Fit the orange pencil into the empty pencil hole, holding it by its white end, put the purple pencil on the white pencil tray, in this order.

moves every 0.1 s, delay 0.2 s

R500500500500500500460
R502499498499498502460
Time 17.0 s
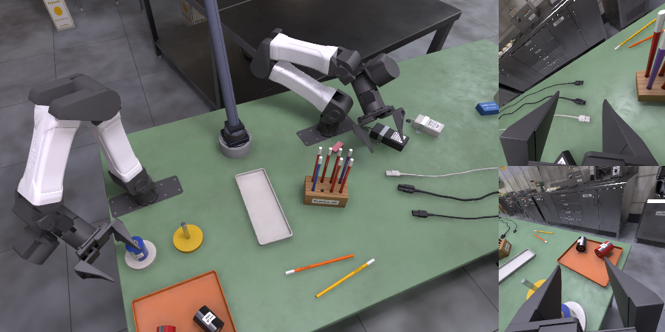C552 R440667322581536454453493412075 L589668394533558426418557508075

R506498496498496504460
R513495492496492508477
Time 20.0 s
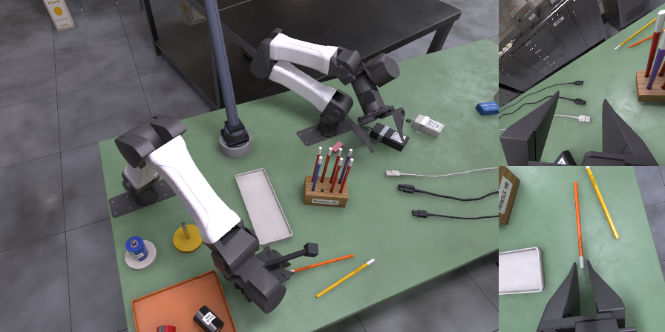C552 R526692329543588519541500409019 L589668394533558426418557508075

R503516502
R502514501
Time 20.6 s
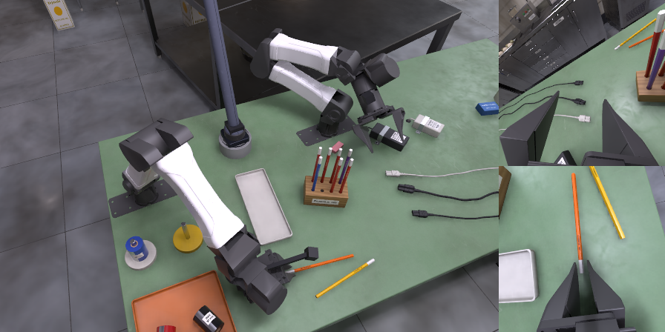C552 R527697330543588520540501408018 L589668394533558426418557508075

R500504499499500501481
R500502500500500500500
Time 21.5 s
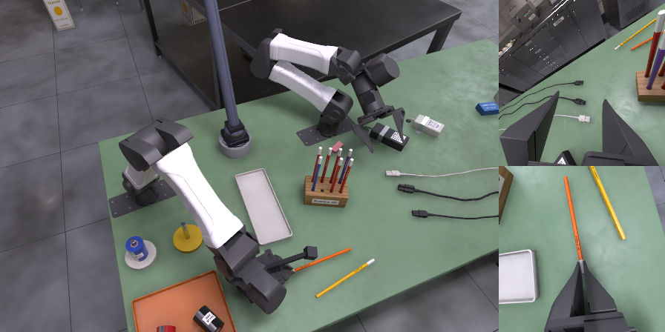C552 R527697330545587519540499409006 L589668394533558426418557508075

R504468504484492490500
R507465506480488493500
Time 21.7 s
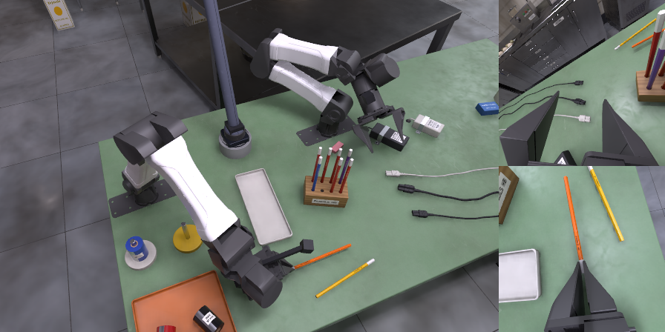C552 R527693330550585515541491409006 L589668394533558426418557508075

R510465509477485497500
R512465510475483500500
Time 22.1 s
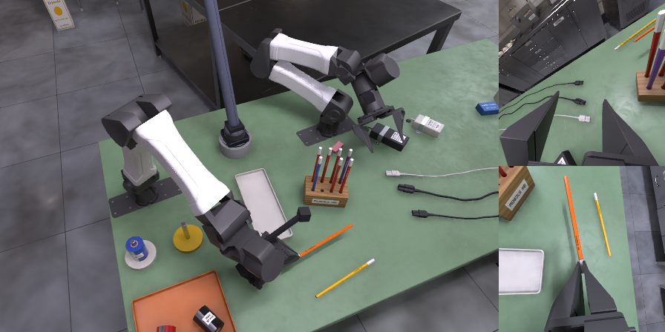C552 R530680333556583502553466423006 L589668394533558426418557508075

R517460513474481503500
R516461513474481503500
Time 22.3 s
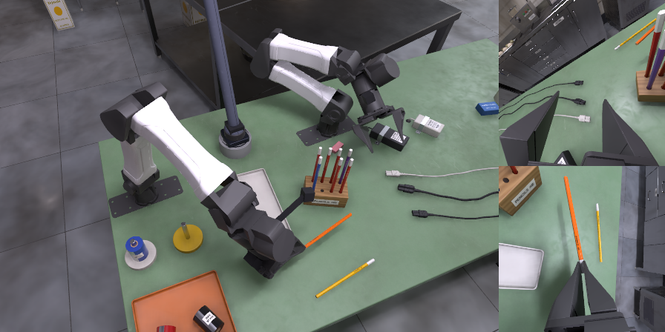C552 R532673335555584494563455436006 L589668394533558426418557508075

R515463513474481504500
R513464512474481505500
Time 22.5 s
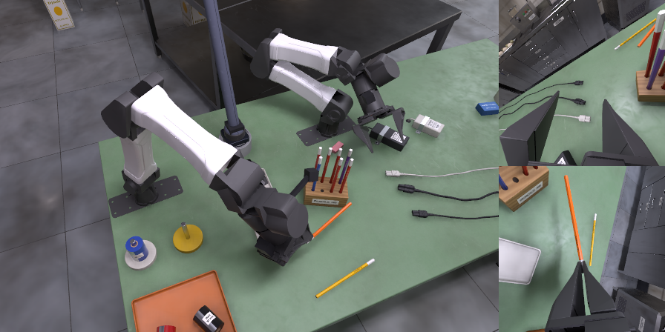C552 R536666337554583487570447453006 L589668394533558426418557508075

R511467511475481506500
R510471511476481507500
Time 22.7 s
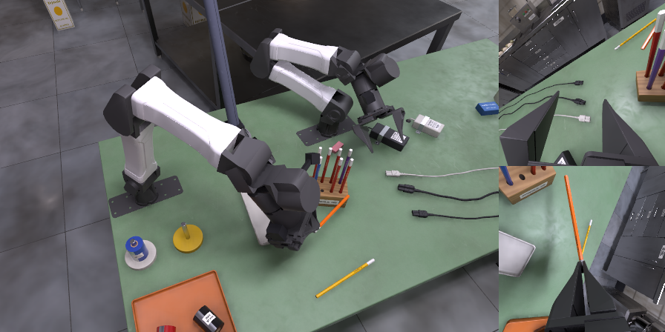C552 R539659340554582479577442472006 L589668394533558426418557508075

R510475511476481508500
R510478512476481509500
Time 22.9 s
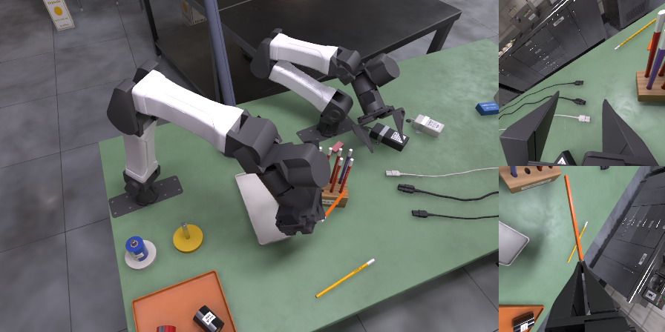C552 R541653342554580473581442491006 L589668394533558426418557508075

R510480514477481509500
R509482516477481510500
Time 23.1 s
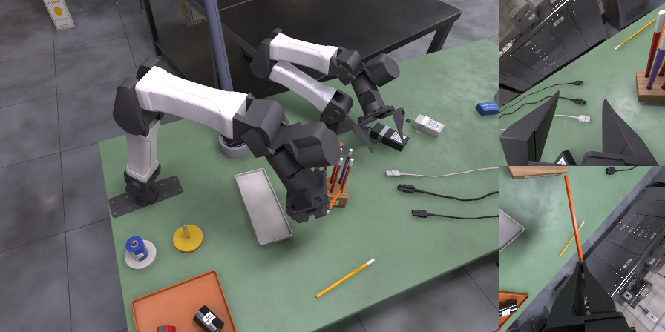C552 R543648344553578467584447511006 L589668394533558426418557508075

R508486519479482509500
R507490521481484508500
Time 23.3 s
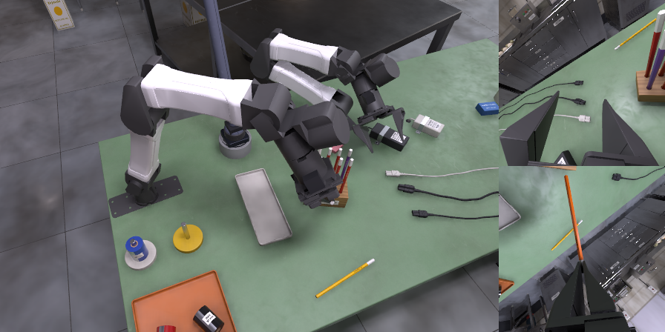C552 R545644346553576462585455528006 L589668394533558426418557508075

R506498523486488506500
R504504523491493504500
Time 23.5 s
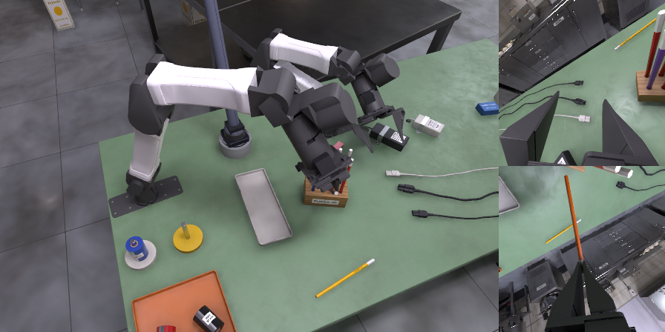C552 R546642350553573458583465544006 L589668394533558426418557508075

R503507520
R502507514
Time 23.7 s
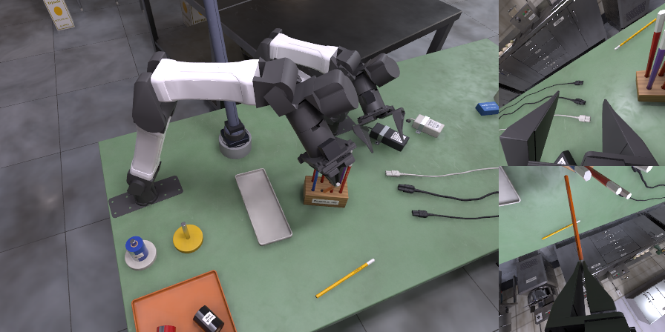C552 R547642354554572456581472552006 L589668394533558426418557508075

R501504508500499500500
hold
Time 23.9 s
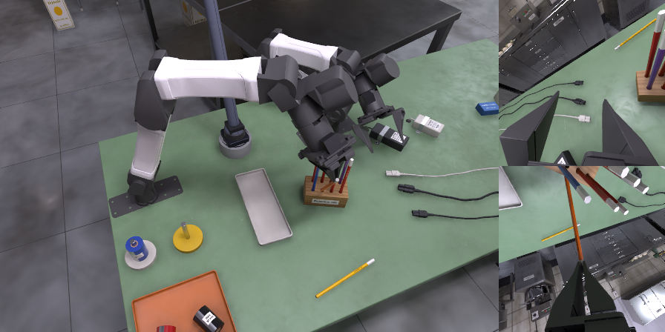C552 R547643358554572455580474554006 L589668394533558426418557508075

hold
hold
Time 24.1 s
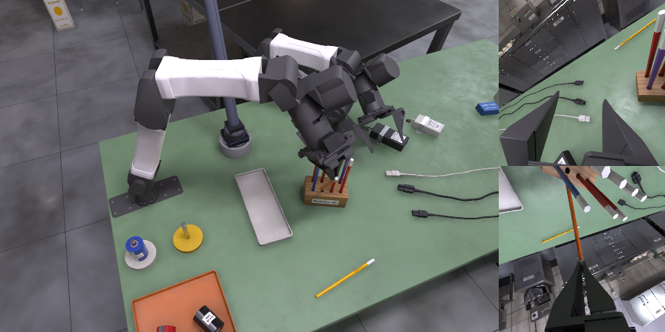C552 R547644359554572456580474554006 L589668394533558426418557508075

R501499505498501498500
R501500510496501497500
R501502510496502497500
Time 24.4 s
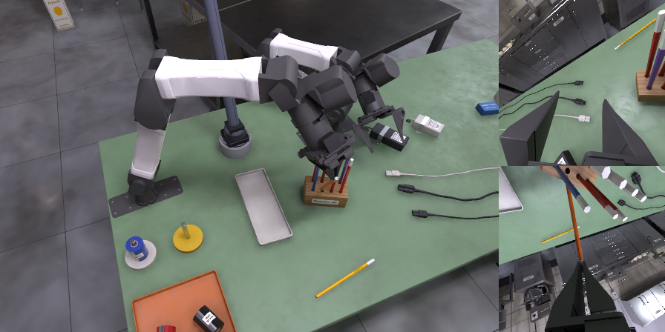C552 R548644360554572456580474555006 L589668394533558426418557508075

R501504508497501498500
hold
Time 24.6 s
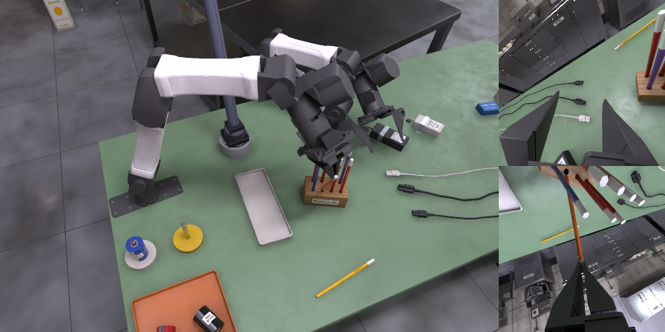C552 R548644362555569453580474555006 L589668394533558426418557508075

hold
hold
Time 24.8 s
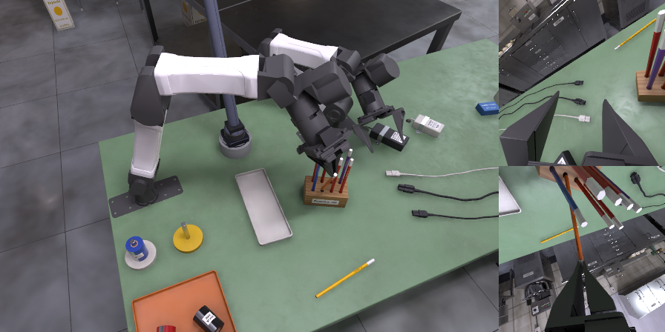C552 R548645363555568452580475555006 L589668394533558426418557508075

R501501500
R501503500
R501504500500501499500
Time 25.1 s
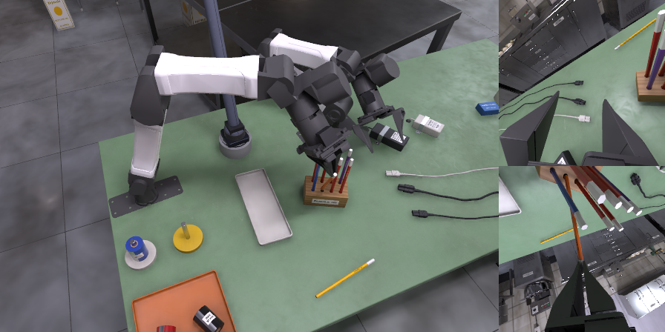C552 R548646363555568452580475555006 L589668394533558426418557508075

R500504499
R500503497
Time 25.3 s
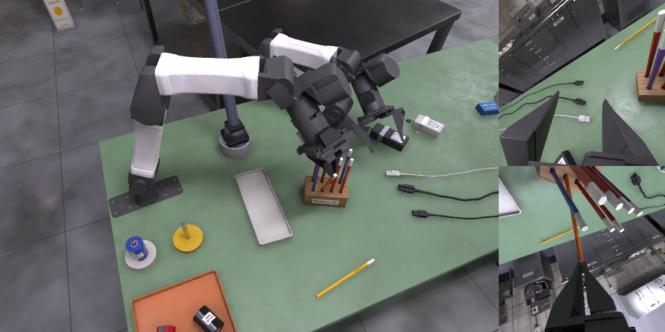C552 R548646363555568452580475555006 L589668394533558426418557508075

R501502498
R501500504495499500500
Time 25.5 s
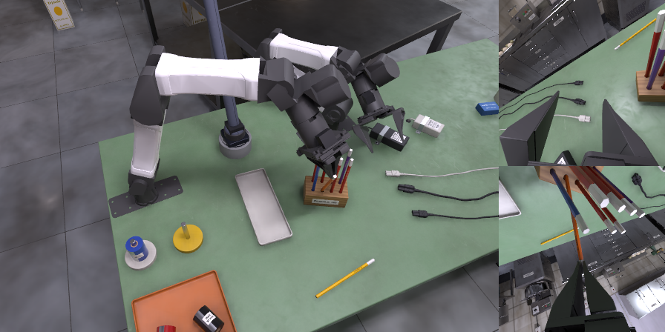C552 R548647363555568451580474554006 L589668394533558426418557508075

R501497511490499501500
R502498517484500502500
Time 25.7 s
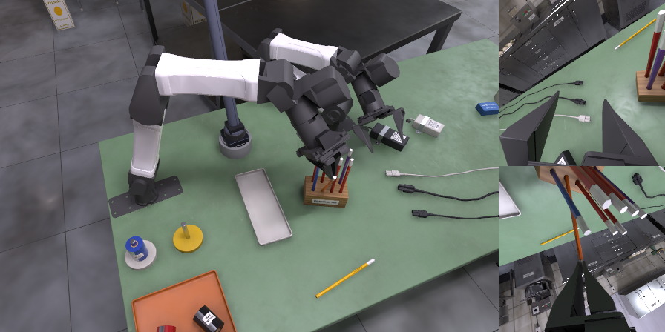C552 R548648363555568451580474554006 L589668394533558426418557508075

R503499520483500502500
R502500514487500502500
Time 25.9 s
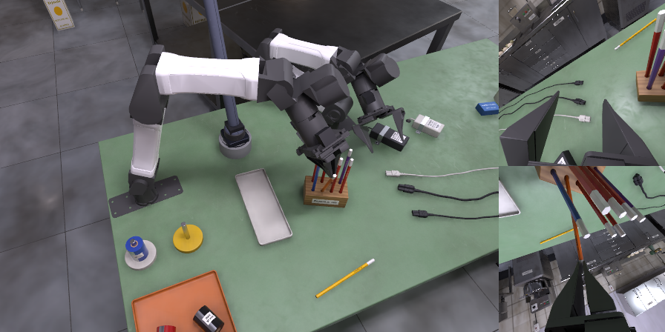C552 R548648365555566449580477556006 L589668394533558426418557508075

R500502508
hold
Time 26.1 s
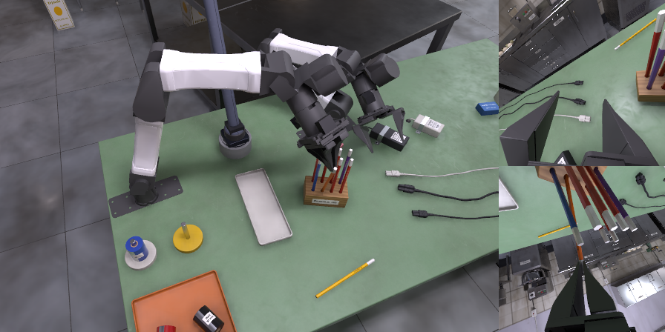C552 R549647369554560441580484558006 L589668394533558426418557508075

hold
R500504504498500501509
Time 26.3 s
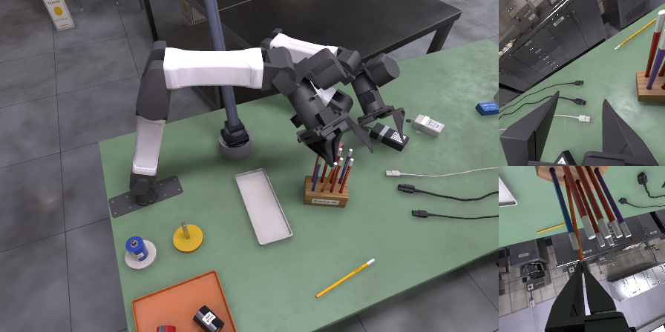C552 R549646370554557438580487558006 L589668394533558426418557508075

R500504507495500501500
R499504510492500501500
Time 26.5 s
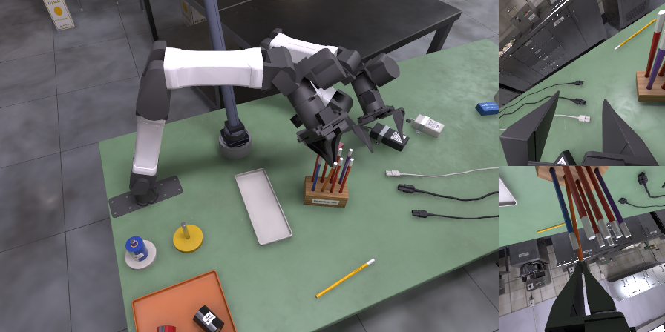C552 R549646370554557438580487559006 L589668394533558426418557508075

R498504515490499501500
R498506518492499504509
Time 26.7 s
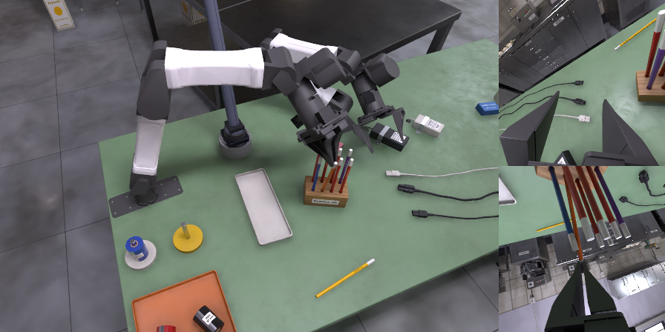C552 R549646371554555436580489558006 L589668394533558426418557508075

R499508519496499507500
R500509515504499512500
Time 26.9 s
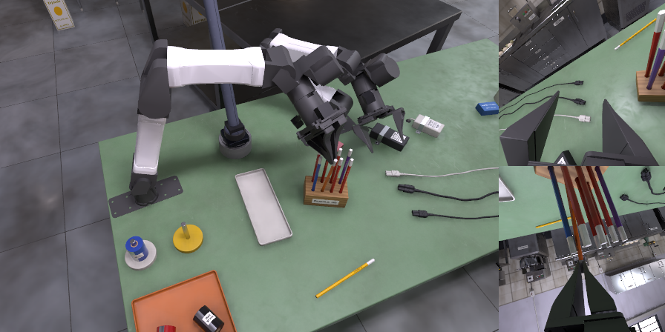C552 R549646374554550433580492559006 L589668394533558426418557508075

R501509510511499515500
R501510506515500515500
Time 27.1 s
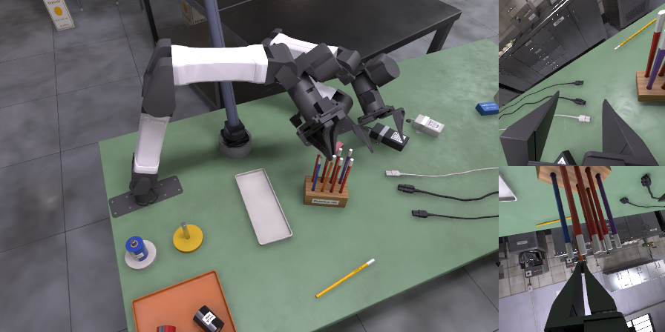C552 R549647377553549431580497559007 L589668394533558426418557508075

R499512503515500513500
R498512501511500509500
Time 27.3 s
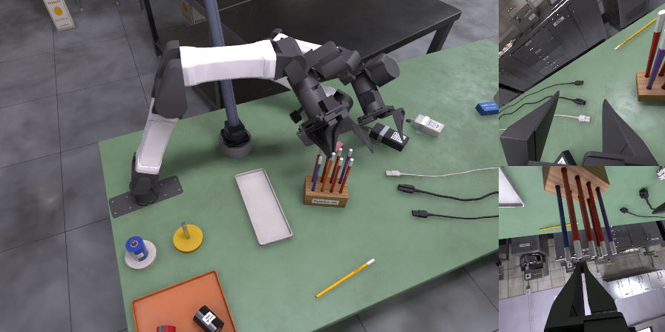C552 R550648379548558434580501560007 L589668394533558426418557508075

R498510500
R498507500
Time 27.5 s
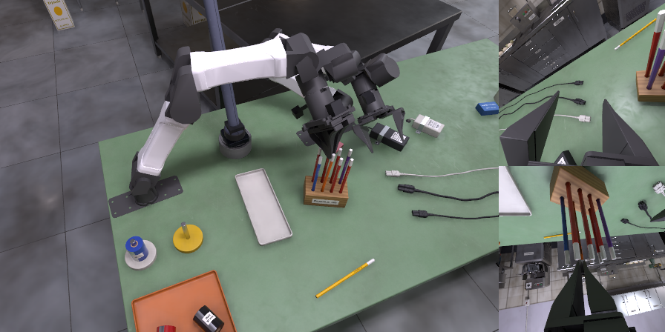C552 R550650380543568440580502560007 L589668394533558426418557508075

hold
hold
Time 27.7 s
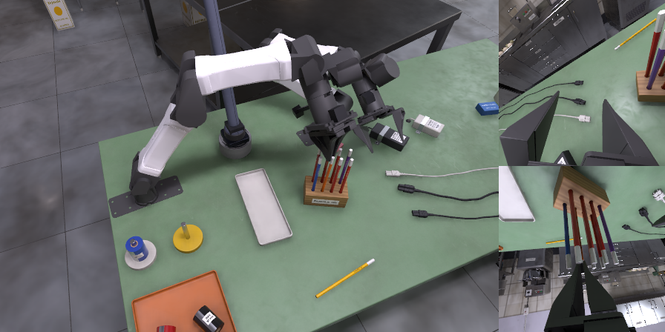C552 R550652380541572444580501560007 L589668394533558426418557508075

hold
hold
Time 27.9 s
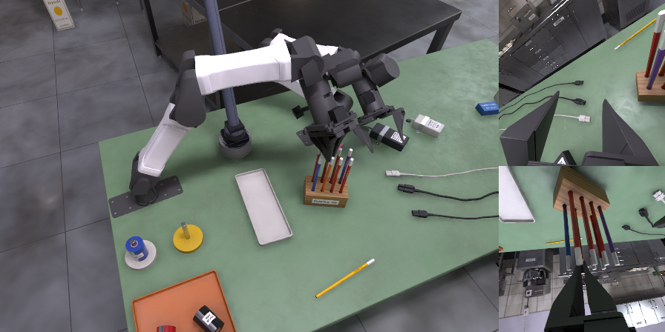C552 R550653380541572443580501560007 L589668394533558426418557508075

hold
hold
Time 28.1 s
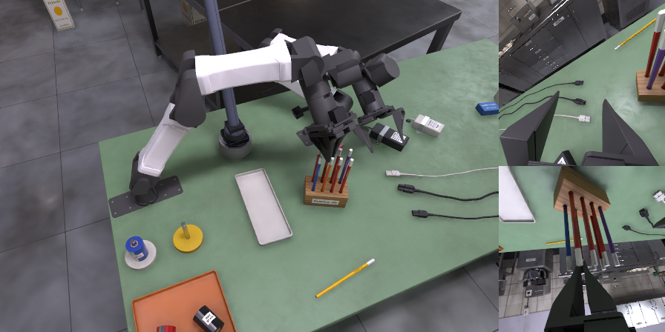C552 R550653380541572443580502560006 L589668394533558426418557508075

hold
hold
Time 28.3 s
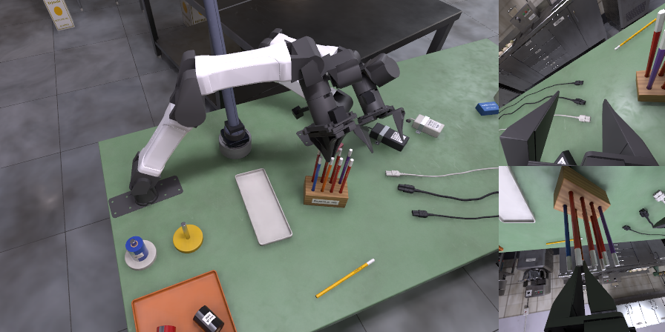C552 R550653380541572443580502560006 L589668394533558426418557508075

hold
hold
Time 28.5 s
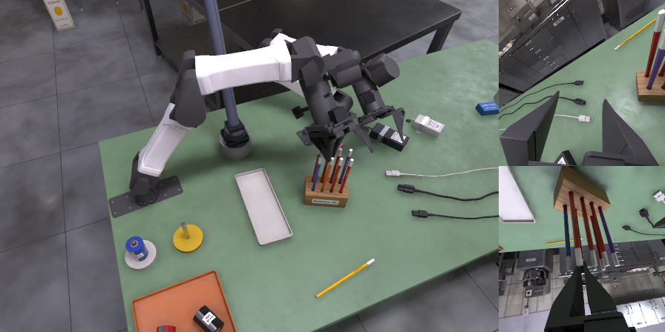C552 R550653380541572443580502560006 L589668394533558426418557508075

hold
hold
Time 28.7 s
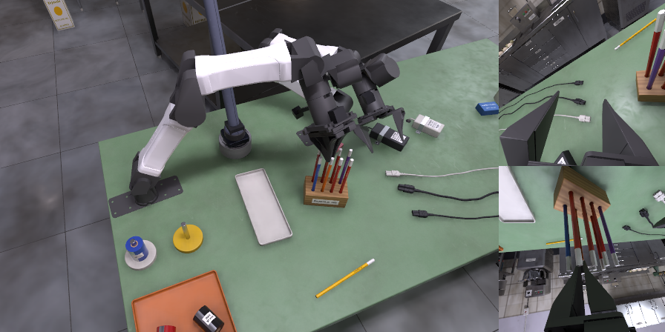C552 R550653380541572443580502560006 L589668394533558426418557508075

hold
hold
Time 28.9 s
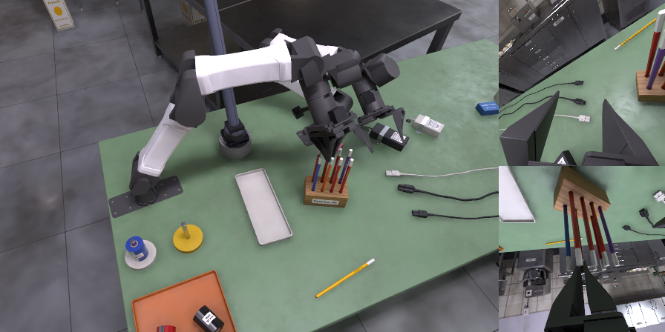C552 R550653380541572443580502560006 L589668394533558426418557508075

hold
hold
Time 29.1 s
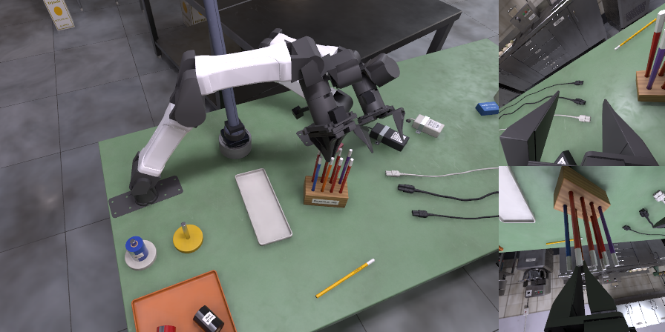C552 R550653380541572443580502560006 L589668394533558426418557508075

hold
hold
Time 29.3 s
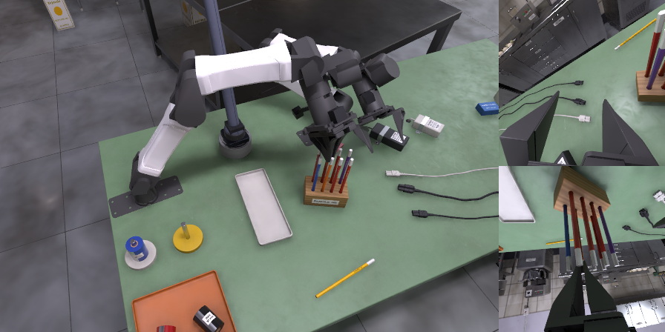C552 R550653380541572443580502560006 L589668394533558426418557508075

hold
hold
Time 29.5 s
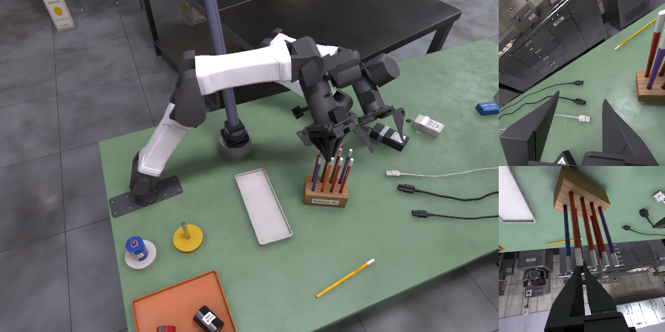C552 R550653380541572443580502560006 L589668394533558426418557508075

hold
hold
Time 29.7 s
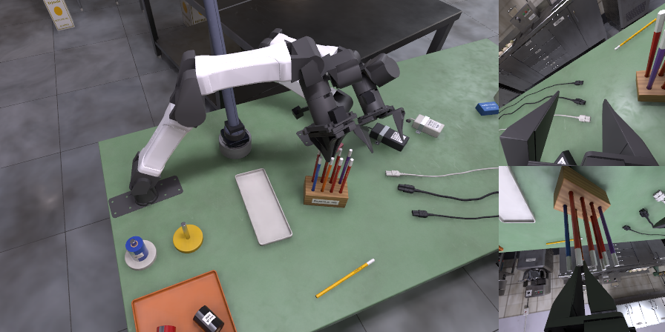C552 R550653380541572443580502560006 L589668394533558426418557508075

hold
hold
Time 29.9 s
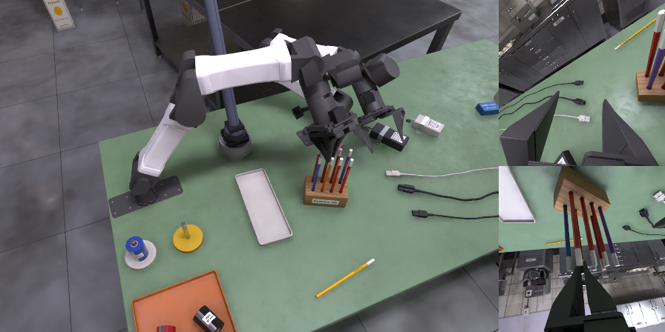C552 R550653380541572443580502560006 L589668394533558426418557508075

hold
hold
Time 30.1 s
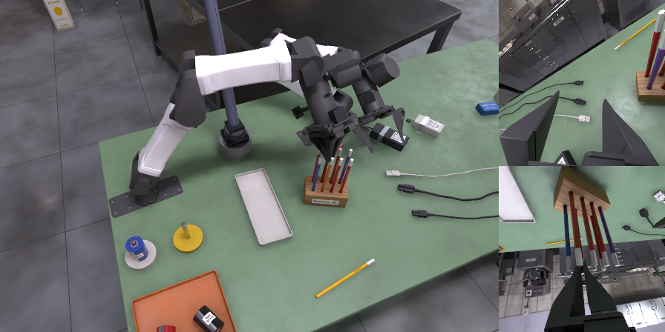C552 R550653380541572443580502560006 L589668394533558426418557508075

hold
hold
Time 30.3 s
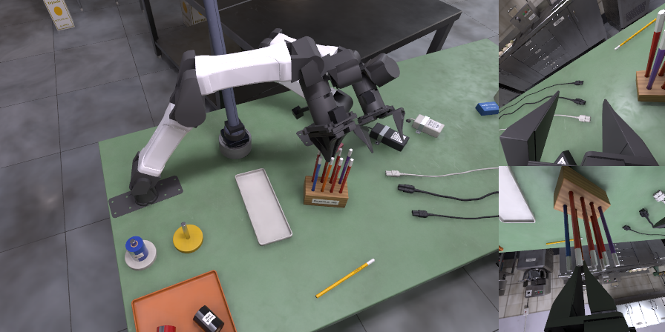C552 R550653380541572443580502560006 L589668394533558426418557508075

hold
hold
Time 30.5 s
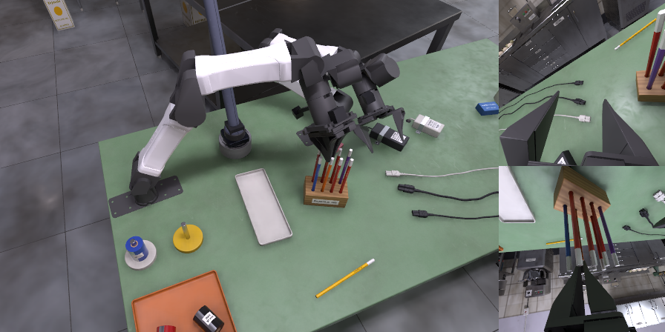C552 R550653380541572443580502560006 L589668394533558426418557508075

hold
hold
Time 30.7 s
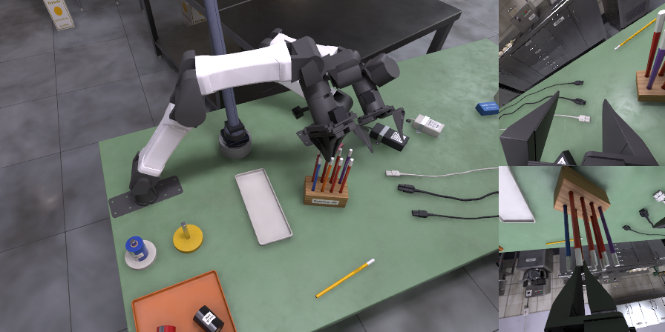C552 R550653380541572443580502560006 L589668394533558426418557508075

hold
hold
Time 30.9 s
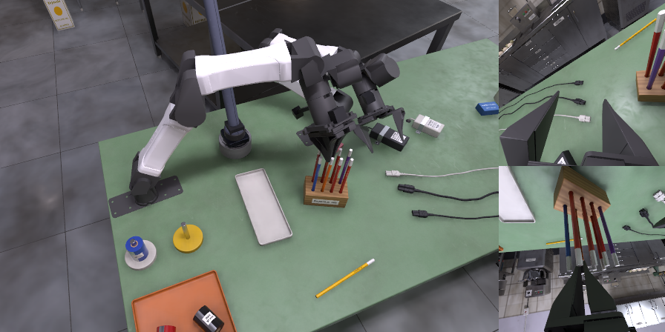C552 R550653380541572443580502560006 L589668394533558426418557508075

hold
hold
R499502500501500501510
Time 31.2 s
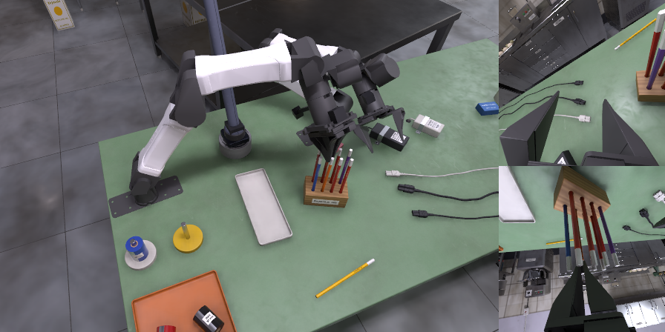C552 R550653380541572443580502560006 L589668394533558426418557508075

R499502500501500501508
R499501501
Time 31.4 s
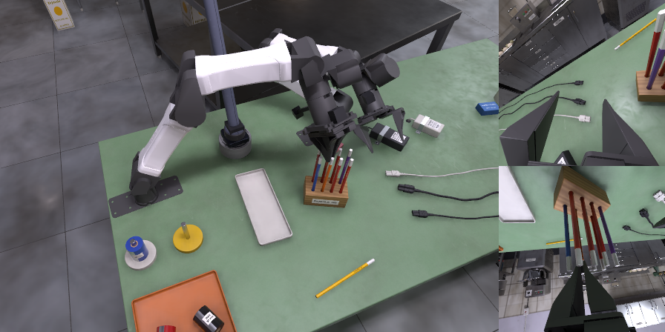C552 R550653379541572444580502560011 L589668394533558426418557508075

hold
hold
